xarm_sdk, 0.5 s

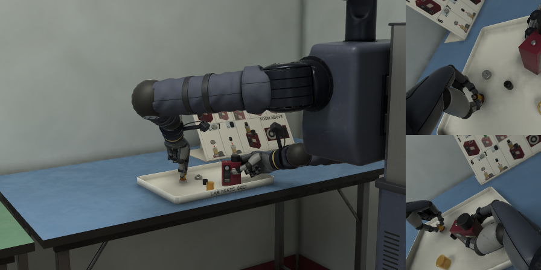R 510 -3 51, 54 73 -42, 80 -60 0, 23, tips 16 27 124, 23 65 126, 7 66 125, -10 43 56, -22 42 51. L 626 109 39, 0 1 -100, -67 74 0, 4, tips 15 -33 124, 17 -58 126, 7 -45 63, -10 -43 56, -22 -42 51. Base. Camera -810 1141 532, 77 -60 -21, -62 -79 -2
right.set_servo_cartesian([510.4, -3.2, 50.9, -179.7, -64.9, 53.2])
right.set_gripper_position(203)
right.move_thumb(15.5, 27.4, 124.3)
right.move_index(23.5, 65.1, 126.0)
right.move_middle(6.7, 65.7, 125.1)
right.move_ring(-9.8, 43.0, 56.0)
right.move_little(-21.8, 42.0, 50.6)
left.set_servo_cartesian([626.0, 109.3, 38.5, 179.9, 0.4, -138.1])
left.set_gripper_position(34)
left.move_thumb(14.9, -32.7, 123.8)
left.move_index(16.9, -58.0, 125.5)
left.move_middle(6.8, -45.1, 62.5)
left.move_ring(-9.9, -42.7, 56.2)
left.move_little(-21.9, -41.5, 51.2)
base.move(0.0, 0.0, 0.0)

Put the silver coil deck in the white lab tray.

right.set_servo_cartesian([510.3, -3.2, 51.1, -179.8, -64.9, 53.2])
right.set_gripper_position(71)
right.move_thumb(19.0, 58.2, 112.4)
right.move_index(21.0, 46.8, 119.8)
right.move_middle(5.9, 51.8, 119.2)
right.move_ring(-10.1, 42.4, 55.8)
right.move_little(-21.1, 41.2, 51.3)
left.set_servo_cartesian([625.3, 109.1, 36.0, 179.8, 0.4, -138.1])
left.set_gripper_position(0)
left.move_thumb(17.9, -47.7, 118.8)
left.move_index(18.8, -43.0, 119.6)
left.move_middle(6.8, -45.1, 62.4)
left.move_ring(-10.0, -43.0, 56.1)
left.move_little(-21.3, -41.6, 51.8)
